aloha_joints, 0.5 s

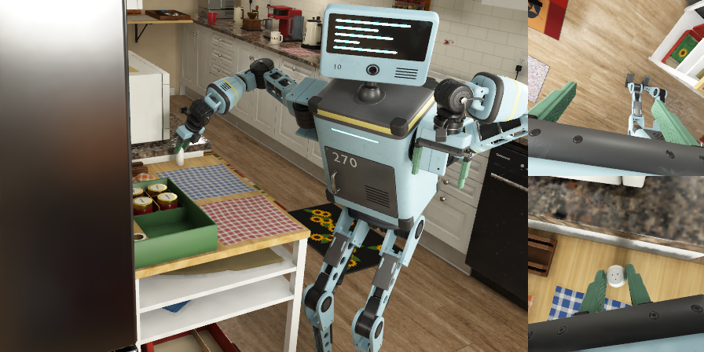R joints 87 118 -85 113 -118 66 -87, 237 -721 66, 5 -50 -87, -100 -9 0, 29. L joints 23 125 26 116 131 -93 36, 350 357 325, 0 0 -100, 0 -100 0, 110. Torso joints 425. Base. Camera 1654 837 848, -72 -57 -39, -64 76 6
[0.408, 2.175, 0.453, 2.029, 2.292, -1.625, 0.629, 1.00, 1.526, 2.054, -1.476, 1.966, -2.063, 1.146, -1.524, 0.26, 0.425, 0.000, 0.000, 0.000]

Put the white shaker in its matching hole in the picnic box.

[0.411, 2.174, 0.453, 2.028, 2.293, -1.627, 0.629, 1.00, 1.552, 2.069, -1.438, 1.987, -2.039, 1.200, -1.549, 0.00, 0.424, 0.000, 0.000, 0.000]
